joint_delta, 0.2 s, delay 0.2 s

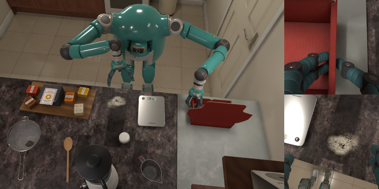R joints 89 58 -46 129 80 -100 162, 425 -110 164, 41 11 -91, 25 -97 0, 126, tips 0 -75 146, 12 74 147, -12 74 147. L joints 62 81 -43 108 75 -74 127, 532 344 54, 40 -3 -91, -9 -100 -1, 8, tips 0 13 146, 12 -12 147, -12 -11 147. Torso joints 466. Base. Camera 1237 -23 1317, -53 3 -85, -1 100 4

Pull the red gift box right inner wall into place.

Rt500500500i500500500m500500500 L500500500500500500500492t500492496i500508497m500507497
